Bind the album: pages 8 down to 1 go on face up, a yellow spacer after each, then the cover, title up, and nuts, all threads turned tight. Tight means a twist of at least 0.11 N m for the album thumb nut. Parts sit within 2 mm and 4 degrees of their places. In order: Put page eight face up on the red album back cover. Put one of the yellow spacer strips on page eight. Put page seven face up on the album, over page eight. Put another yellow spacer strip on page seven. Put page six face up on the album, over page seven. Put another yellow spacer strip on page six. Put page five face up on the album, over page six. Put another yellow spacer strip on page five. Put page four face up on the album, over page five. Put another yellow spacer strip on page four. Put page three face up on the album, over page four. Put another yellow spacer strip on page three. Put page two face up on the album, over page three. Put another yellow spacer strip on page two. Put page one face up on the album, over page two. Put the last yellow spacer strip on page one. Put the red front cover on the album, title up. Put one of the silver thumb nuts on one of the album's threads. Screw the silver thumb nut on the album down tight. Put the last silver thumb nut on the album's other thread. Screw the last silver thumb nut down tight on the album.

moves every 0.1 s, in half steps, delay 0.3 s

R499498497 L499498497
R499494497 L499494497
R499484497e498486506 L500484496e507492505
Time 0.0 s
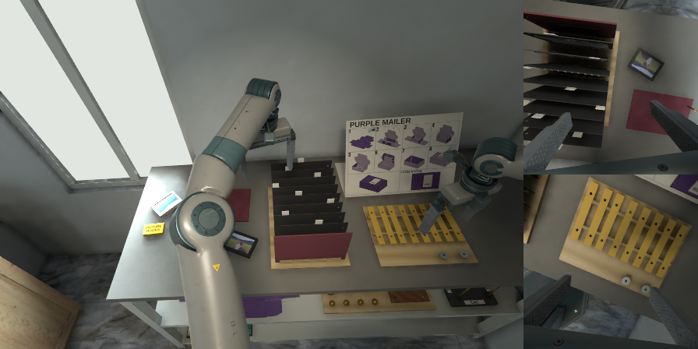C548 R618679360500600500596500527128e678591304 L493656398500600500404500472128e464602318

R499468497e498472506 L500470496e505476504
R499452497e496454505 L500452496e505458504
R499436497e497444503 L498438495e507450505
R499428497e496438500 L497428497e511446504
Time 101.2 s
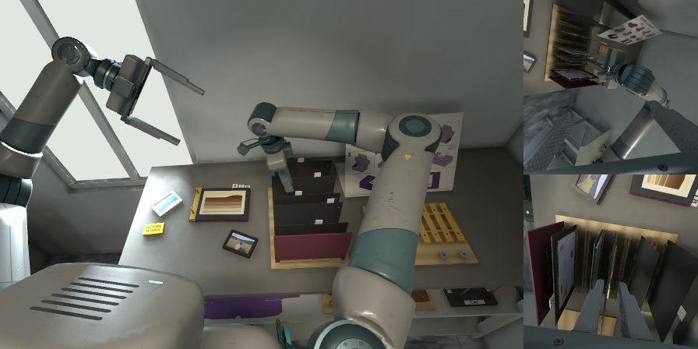C548 R509671395525597497498504600023e569599361 L449597391582554485555428542126e348606345

R498500499
R496500499
hold
hold
hold
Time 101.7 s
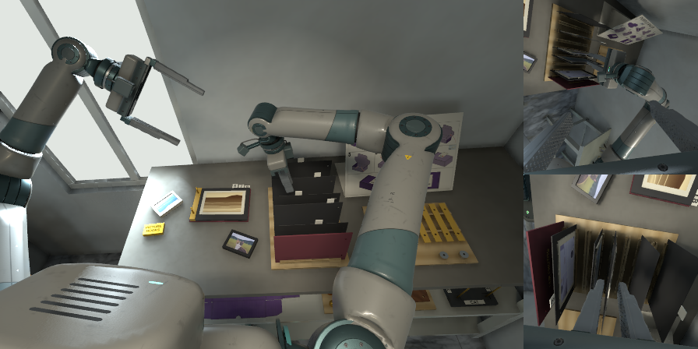C548 R509672395525597496499504600023e569599361 L449597390582555485555428542126e348606345

hold
R507522498498500499500
R516550498496500499500
R523578496
R527590496
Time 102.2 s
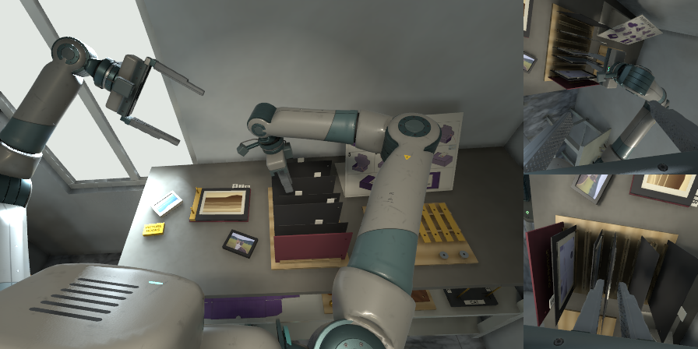C548 R509672395525597496499504600023e569599361 L449597390582555485555428542126e348606345

R526590495
R522580494e512540498
R514554492
hold
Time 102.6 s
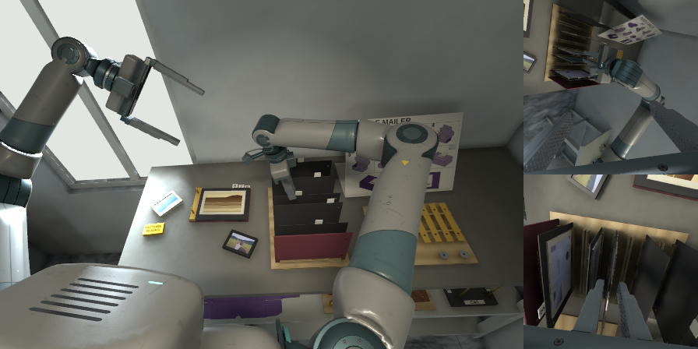C548 R512683395525597495499506600023e570605362 L449597391582555485555428542126e348606345

hold
R501502498500500500477
hold
hold
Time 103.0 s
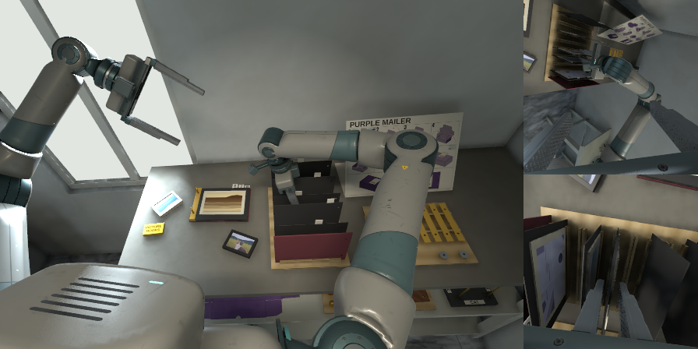C548 R515692395525597495499506600023e572610361 L449597390582555485555428542126e348606345

hold
hold
hold
R499476497 L511510504
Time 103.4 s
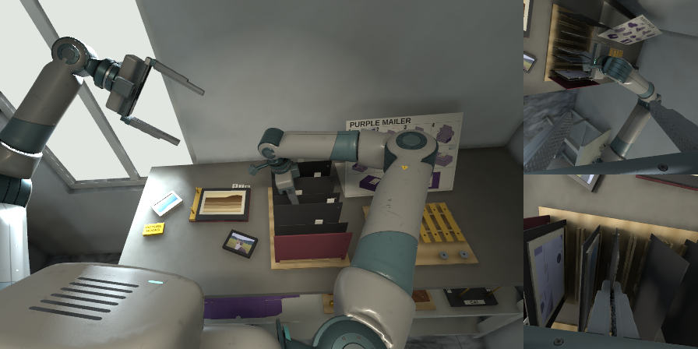C548 R515692395525597495499505600004e572610361 L449597391582554485555428542126e348606345

R498452499 L523526511501502498500
R493422502 L541544521
R485402505 L551554522501504496500
R476378506 L552552516
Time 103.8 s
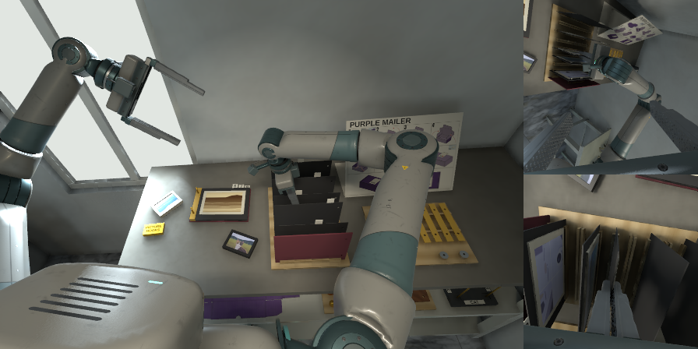C548 R515691395525597496499505600004e573610361 L449598391582555485555428542126e348606345

R469360507e468428505 L546544508
R464344505e461410502 L530526501
R462338504e457390494
R457336500502490507500e461384485
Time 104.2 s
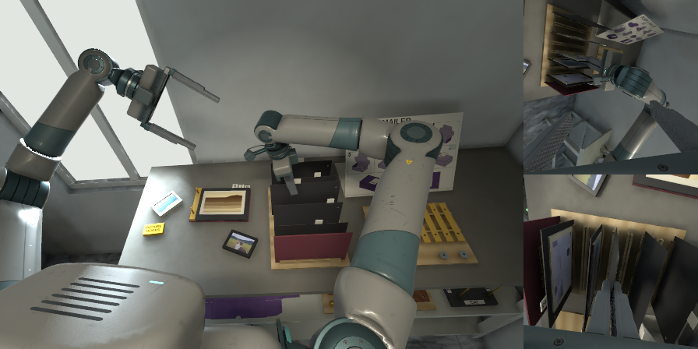C548 R513676396525597495499506600004e571604361 L457606394583553483555427541126e353611348

R452340496503478514500e471386476
R447358488504456527500e502416468 L499498497
R443376480506436539500e528452466
R438394471508418550500e552486467
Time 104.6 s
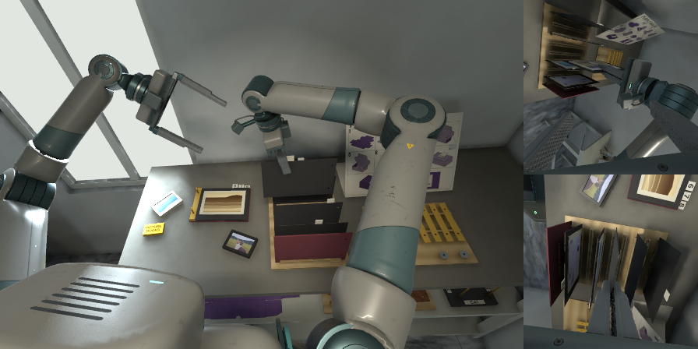C548 R506648397523597496494505600004e565583359 L460609395583553483555427541126e355613349

R437402464508408557500
R434404461509402559500
R433404457508400561500
R432402454510400562500
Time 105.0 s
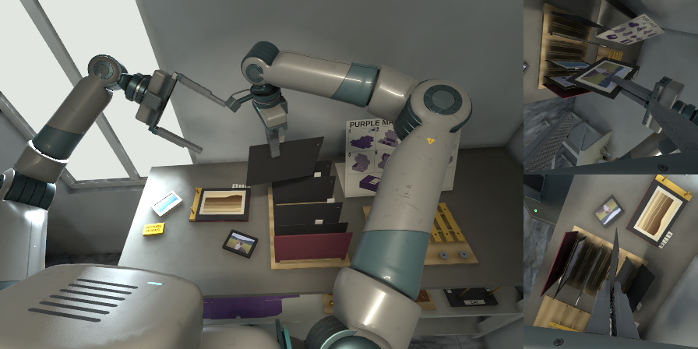C548 R497632395503600504462498593004e569577354 L460609395583553483555427541126e355613349

R433402452510402562500
R441410453510410556500
R450420457509422549500
R462438466506438539500
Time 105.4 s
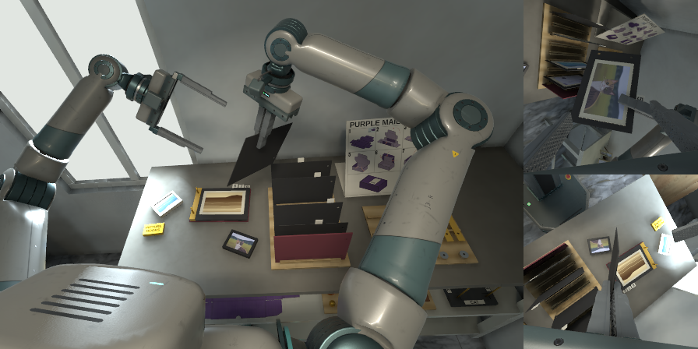C548 R487617388469595501424475560004e578582351 L460609395583553483555427541126e355613349

R472454474504454527500
R481472482502472518500
hold
R496492494
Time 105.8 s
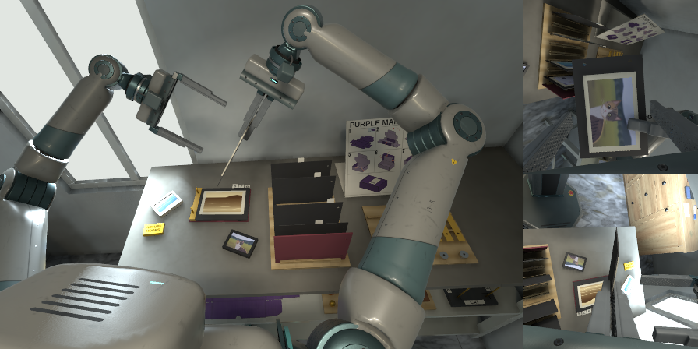C548 R479605382447584486416450522004e578589353 L460609395583553483555427541126e355613349

hold
hold
hold
hold
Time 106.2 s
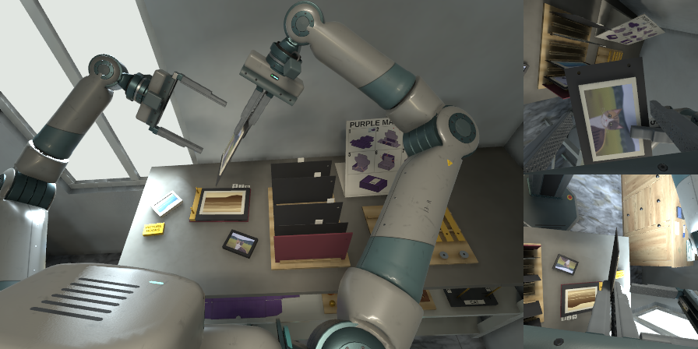C548 R478603381445581483417447517004e578590354 L460609395583553483555427541126e355613349

hold
R497498497 L497498497
R498498495 L495498496
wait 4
L517512496
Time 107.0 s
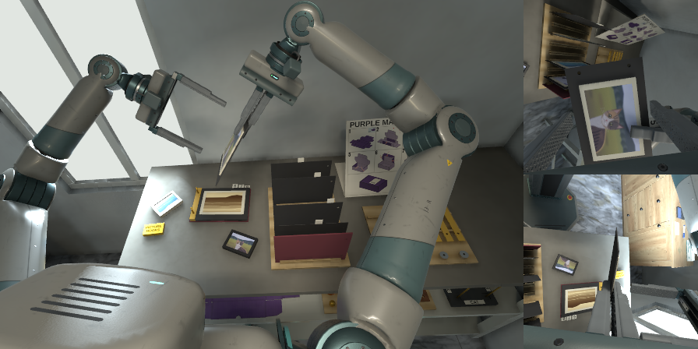C548 R478603381445582483417447517004e578590354 L460609395583553483555427541126e354613349

L536526495e518512509
L556538490e523520511
L563540488e525518512
L555534487501500498500
L543526489
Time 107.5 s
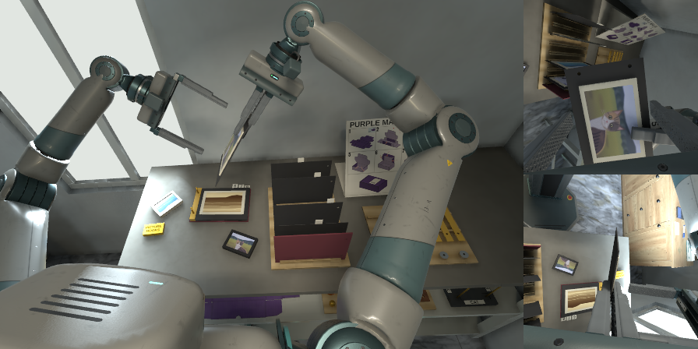C548 R478603381445582483417447517004e578590354 L461610394583553483555427541126e355614349

hold
R497498497
hold
L501498496500500500475
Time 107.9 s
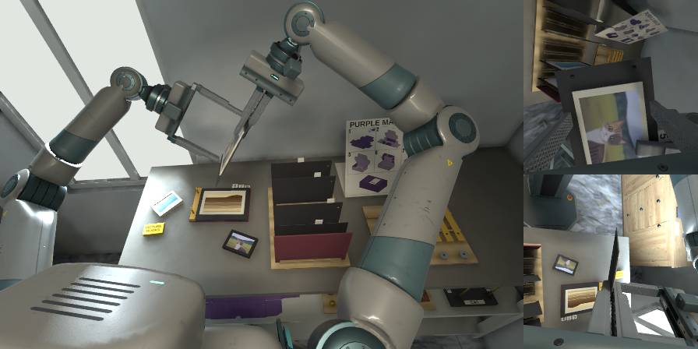C548 R478603381445581483417447517004e578590354 L471617393583553483555427541126e359617351

hold
hold
hold
hold
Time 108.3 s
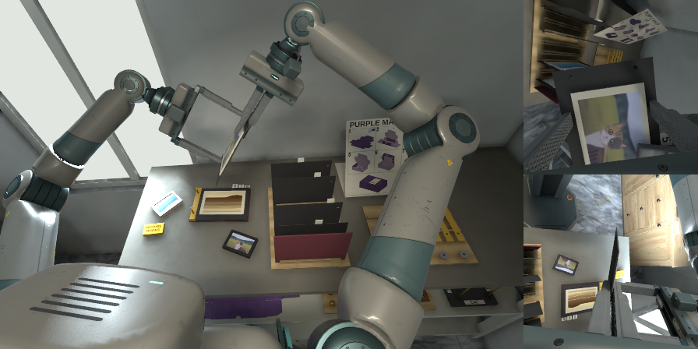C548 R478603381445582483417447517004e578590354 L472617393584552484554426541120e359617351

hold
R497498497500500500522
hold
hold
hold
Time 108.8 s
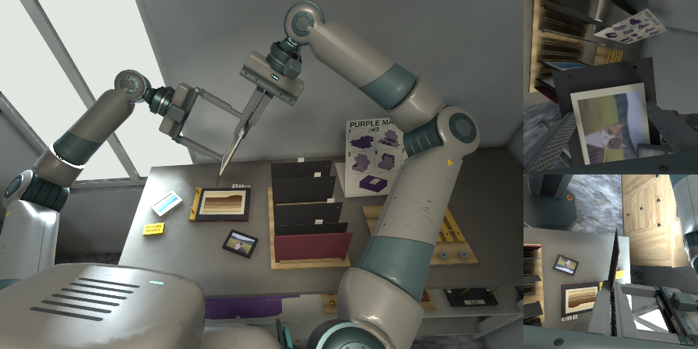C548 R478603381445582483417447517006e578590354 L472617393584552484554426541114e359617351

R506486500 L491510496
R522466504 L477530493499498502500
R548454515496512499500e516480482 L463564501496488511500
R580458527491534494500e539480466 L453596516490472524500
R608484536484560492500e569490445 L447624535482456540500
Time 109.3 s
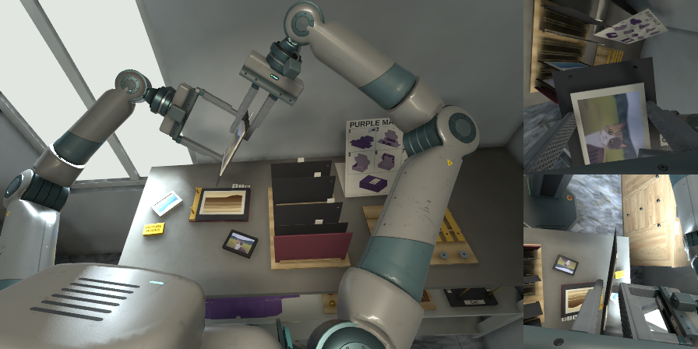C548 R478602381445582483417447517026e578590354 L472618393583553484555427541114e358618351

R631520543477586489500 L444642549478442551500
R640554542470602488500 L443652557474434561500e500458500
R643580541468610488500 L441658563472430564500e522454511
R639596533469608486500 L436656563472428564500e543458521
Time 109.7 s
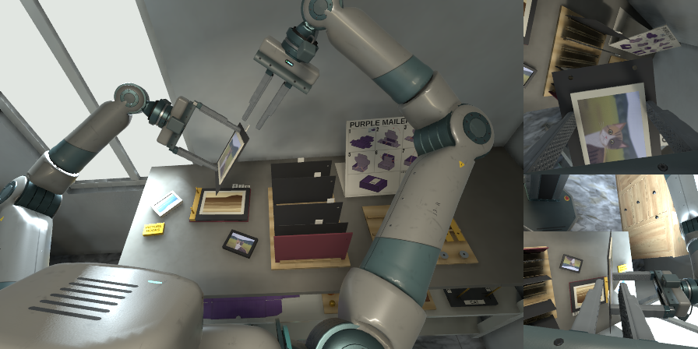C548 R488597385444582487419450531026e583587349 L466630395579560490556434550114e353620348

R633604527469604486500 L433656562474428565500e564466529
R629612521471600486500 L432654559474428565500e583478535
R627616516473596487500 L430652556474428565500e604490541
R627620511473592487500 L435646550476434561500
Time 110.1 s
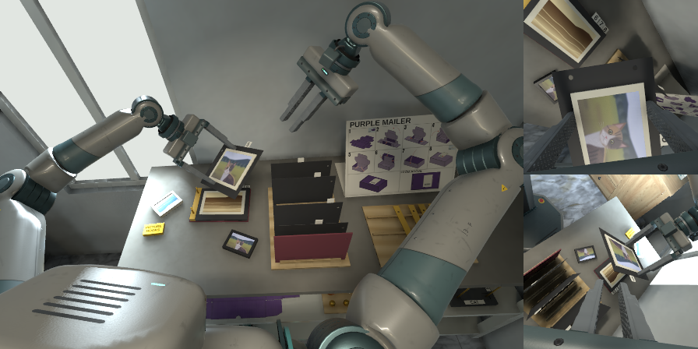C548 R513610392449585507453465581026e602593333 L456658406552585505548466581114e357612350

R624620506475588488500 L445634543479442554500
R623622503475586488500 L456622530484456541500
R620622500477584489500 L469610518489470528500
R620622496477582489500e532536450 L479596509495482517500
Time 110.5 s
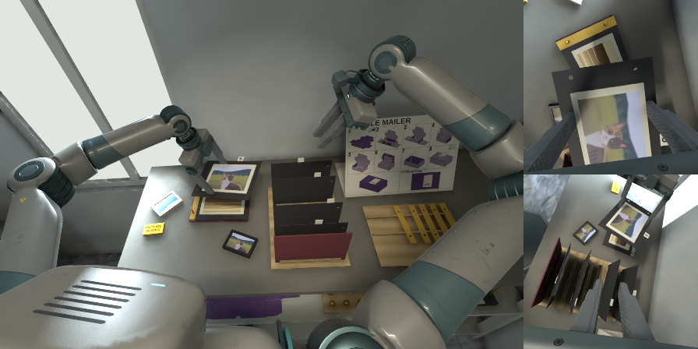C548 R531626395459590516493479598026e609599324 L447679414522597506525489596114e368611354

R619622493477580489500e525530458 L488584502
R622624490477580489500 L494562500
R623624488477580489500 L496538499499498502500
R622622486477578489500
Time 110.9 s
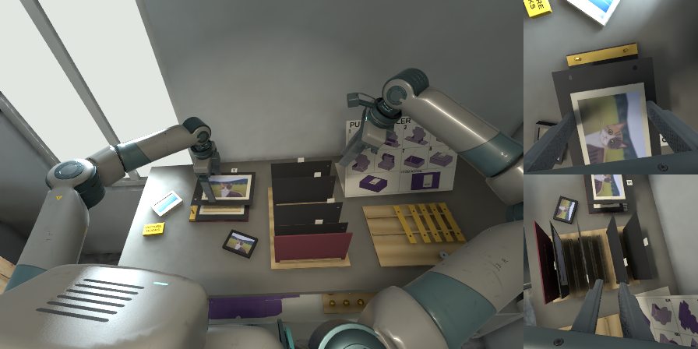C548 R553648395474595519542493590026e617607313 L441700419501600501505499600114e382619358

R622622484477578489500
R624620480478576489500
R623618477480572490500
R624616476482566491500
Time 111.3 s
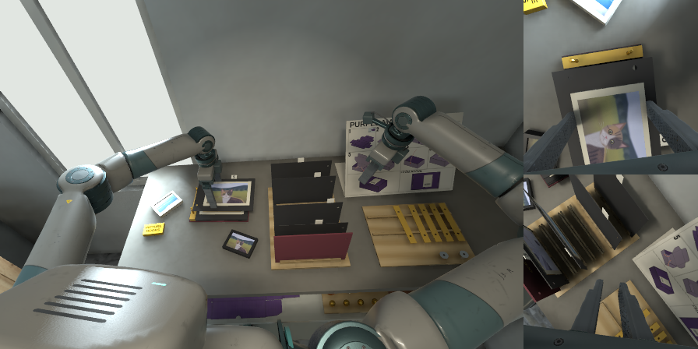C548 R569665394485598516573500569026e619610309 L441706419500600500504500600114e383622358

R624614474484558492500
R620612474486548492500
R614610474490540494500
R592602478491530494500e499514508
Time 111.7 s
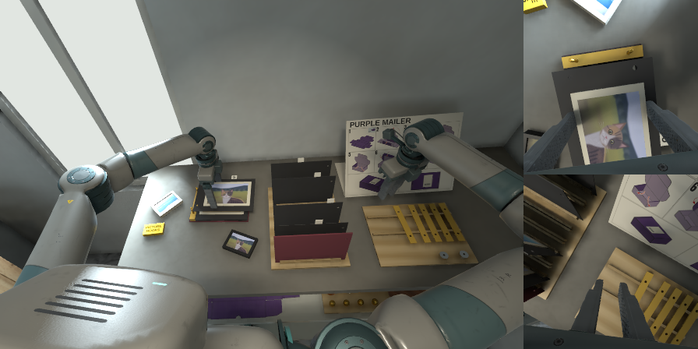C548 R589685391495600508594502535026e621615305 L441706419499600500504500600114e383623358

R562590484
R532568491
hold
R501516496501502498500
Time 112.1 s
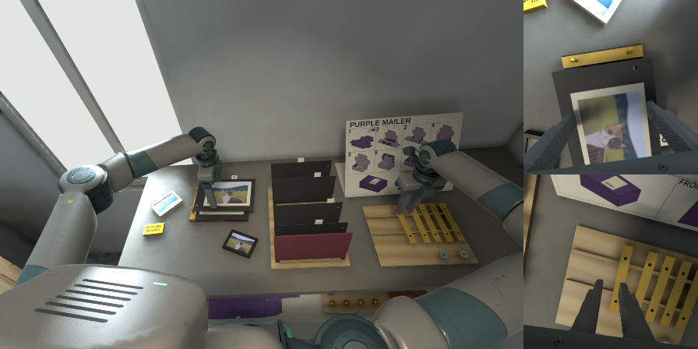C548 R607703387499600501599501511026e622618304 L441706419499600500504500600114e383623358

R499502497
hold
hold
hold
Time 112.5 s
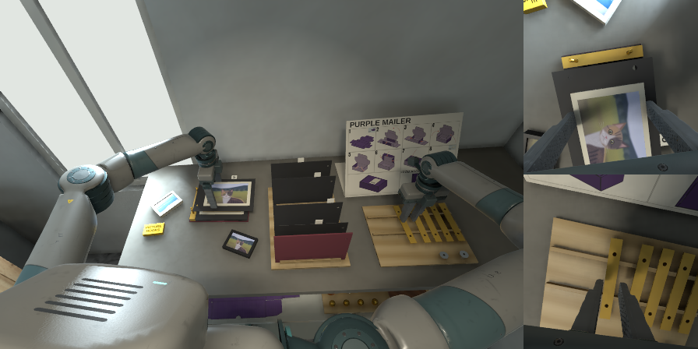C548 R611712386500600500600500507026e621619305 L441706419500600500504500600114e383622358

hold
hold
R498494499
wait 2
R496496499
hold
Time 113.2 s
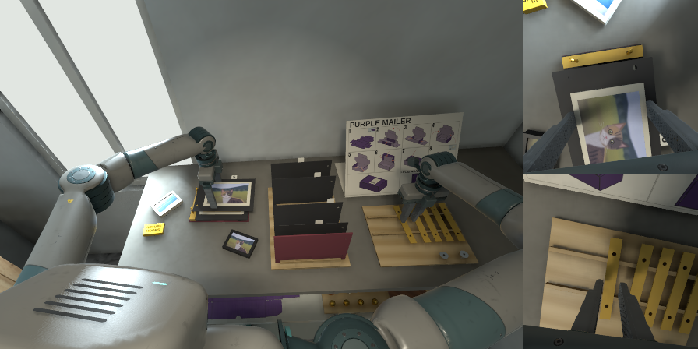C548 R611712386500600500600500507026e621619305 L441706419500600500504500600114e383622358

hold
hold
R498514499 L477502498
R498528499501498498500 L460506497
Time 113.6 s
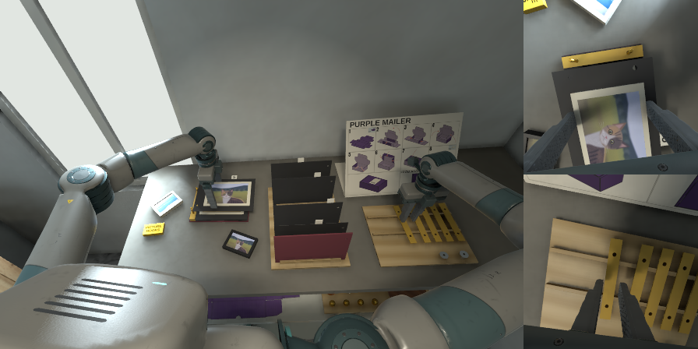C548 R611711386500600500600500507026e621619305 L441706419500600500504500600114e383622358

R498536499 L453510499
R498532499 L462510498
R499528497502500501500 L477510498e493506497
R499524497 L491510496e501502498
R500516496 L497510497
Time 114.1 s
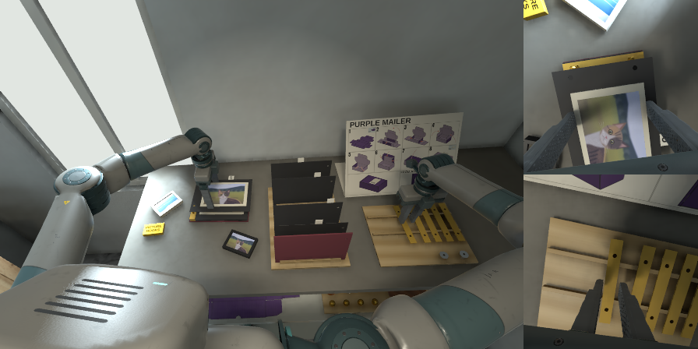C548 R611715387500600500600500507026e621620306 L437707419499600500504500600114e380623358

R499508497 L499512497
L498520499
R498498499500500500474 L496532499
L499544497
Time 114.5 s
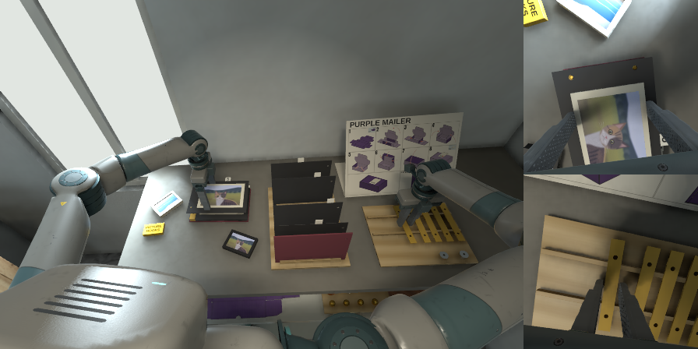C548 R611719387500600500600500507026e620621307 L434709419500600500504500600114e378623357

L499548497
L499536497
hold
hold
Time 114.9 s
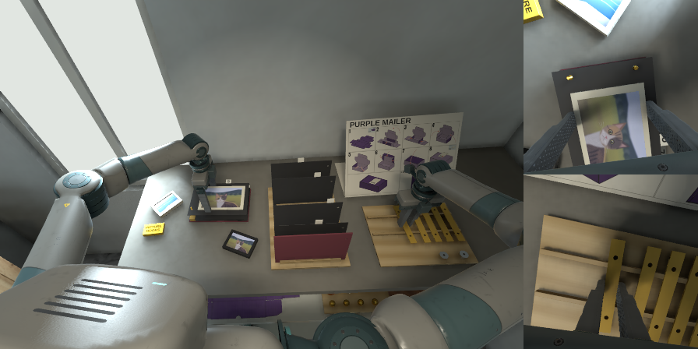C548 R611720387500600500600500507020e620621307 L434714419500600500504500600114e379626357

hold
hold
hold
hold
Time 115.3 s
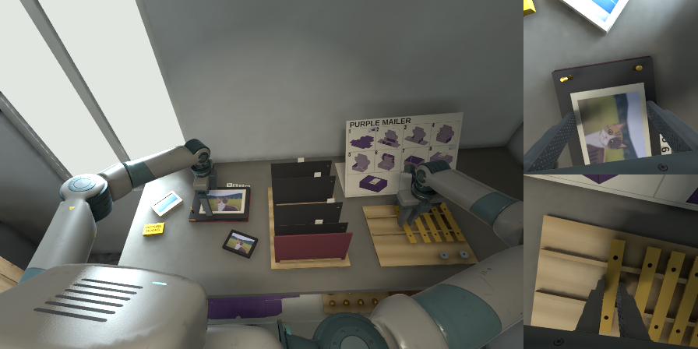C548 R611720387500600500600500507020e620621307 L434719419499600500504500600114e380629357

L499498497500500500510
L499496497500500500509
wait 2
L499498497
hold
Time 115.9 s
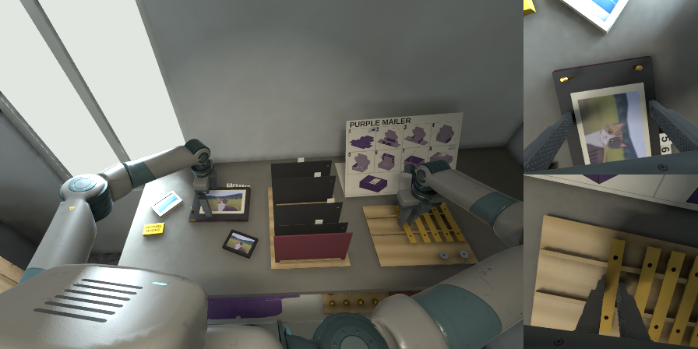C548 R611720387500600500600500507020e620621307 L434719419499600500504500600123e380629357

hold
R497470497 L499474497
R492444499 L499446497
R473412504 L499414497501502498500e487450499
R450394508 L498396493501504496500e483438500
R421380514500502500500 L503380486507512488500
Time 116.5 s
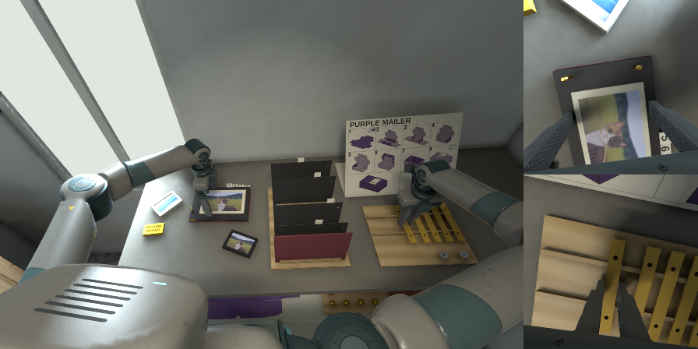C548 R611718387500600500600500507020e620621307 L434717419499600500504500600123e380629357

R399376521 L509368478508522480500
R383378525 L514356469514534469500
R373382527498502499500e471468562 L517346464515542463500e403450462
R364392528498504499500e463464573 L521340459519546458500e402456459
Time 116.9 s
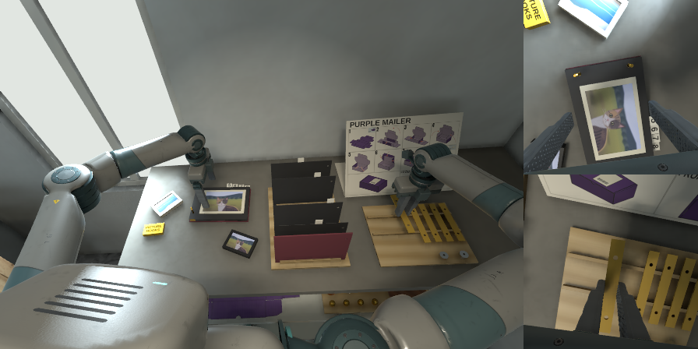C548 R601700389500600501600500507020e620617307 L435699418504600503509497600123e373618356

R358400528e455462581 L522336455517548457500e413464459
R353410530500504500500e448462587 L523336453518548455500e423474461
R346420530e440464592 L523336453518548455503e431482462
R343432533500504500500e431464598 L521336452519548456500e442488467
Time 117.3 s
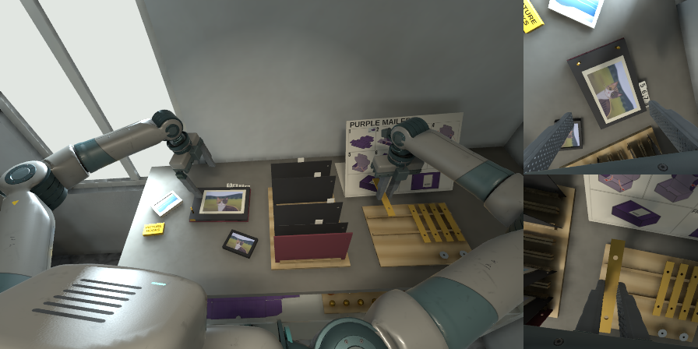C548 R584685394501600501600499505020e618614313 L438678413523597508527486595123e361611352

R337440532e421464602 L521334452519548456500e453492471
R334452534499504502500e412466603 L521334452519548456500e466496478
R332460535e404470602 L520334450518548455500e476500484
R331472537e396474601 L521334448518550455500e488500491
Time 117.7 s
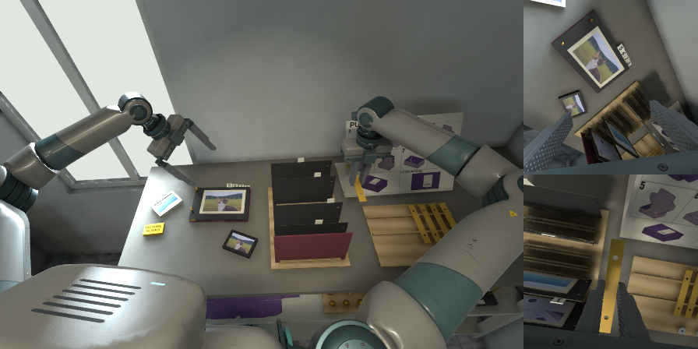C548 R560673399501600500600499503020e609608327 L441652406547588508546469583126e348607345

R329480536502502501500e386478599 L519334447518550455500e498500499
R329490536502504501500e378484596 L516336448519548456500e509498506
R328500533e372490591 L515342450519546458500e517498511
R330510534e365498587 L513366456514538465500e521496513
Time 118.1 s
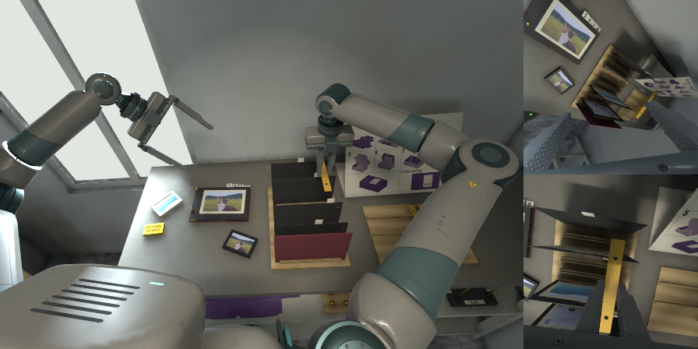C548 R534667406500600500600500502020e596602343 L445627399567574500556449566126e343606342

R330520534502502501500e359504580 L510394463511530472500
R332530535502504501500e356514572 L506434474
R332538533e350522565 L503464486504510491500
R335548532e346530558
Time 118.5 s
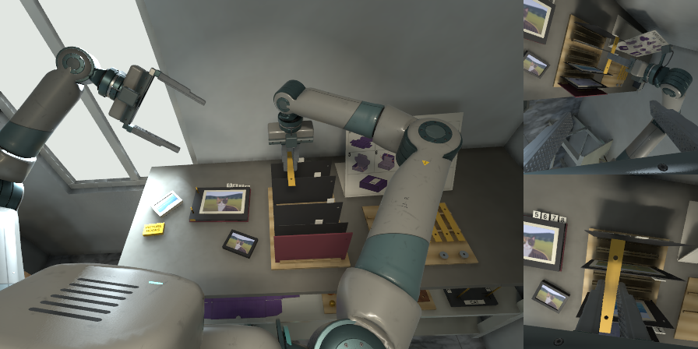C548 R508667412501600500600499500020e577600357 L447603392580559489556432547126e344605343

R339556531502502501500e344534548
R344566531e343542539
R348574531502502501500e340550529
R351582529501502503500e339560521
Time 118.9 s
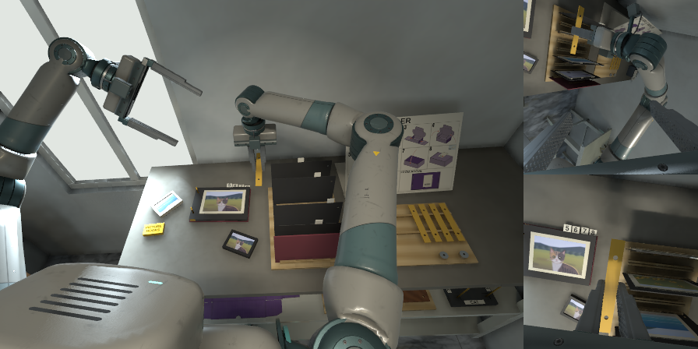C548 R481673418501600500600499499020e554602368 L448597390582555485555428542126e346604343

R355590529e337568509
R362596527502502501500e333572499
R371596527
R392584522
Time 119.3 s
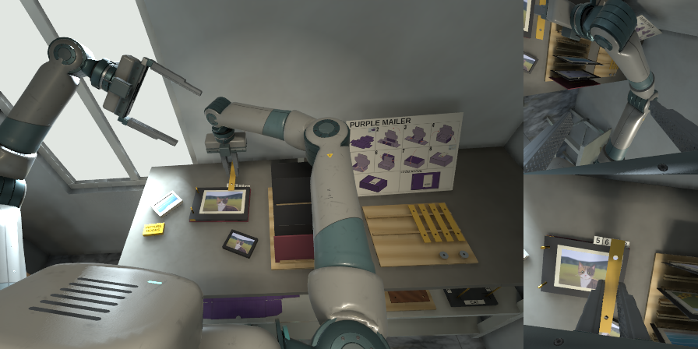C548 R457685423501600499600499497020e529609374 L447597390583554485555428542126e346604343

R418566517
R451540511504500501500
R479520505
hold
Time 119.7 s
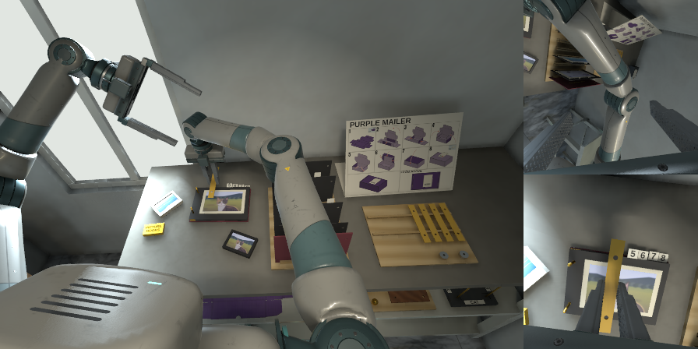C548 R436701428501600499600499497020e499622372 L447597390583554485555428542126e346604343

hold
hold
hold
hold
